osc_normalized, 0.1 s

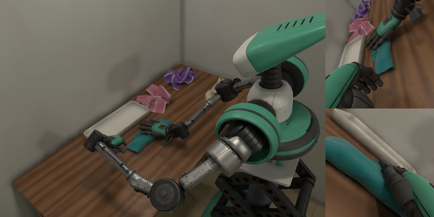R 529 79 753, 35 -4 -94, 93 -5 35, 28, tips 56 104 74, 26 140 101, 4 153 102, -18 145 98, -40 123 85. L 526 332 869, 2 -1 -100, -25 97 -1, 51, tips 14 -14 124, 20 -79 126, 4 -80 125, -13 -80 122, -28 -82 109. Base. Camera -70 814 1708, 46 -63 -62, -83 -56 -4

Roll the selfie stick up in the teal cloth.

[-0.006, 0.000, -0.001, 0.000, 0.000, 0.000, 0.41, 0.000, 0.000, 0.000, 0.000, 0.000, 0.000, 0.000, 0.000, 0.000, 0.000, 0.000, 0.000, 0.000, 0.000, 0.000, 0.000, 0.000, 0.000, 0.000, 0.000, 0.000, -0.06, 0.000, 0.000, 0.000, 0.000, 0.000, 0.000, 0.000, 0.000, 0.000, 0.000, 0.000, 0.000, 0.000, 0.000, 0.000, 0.000, 0.000, 0.000]
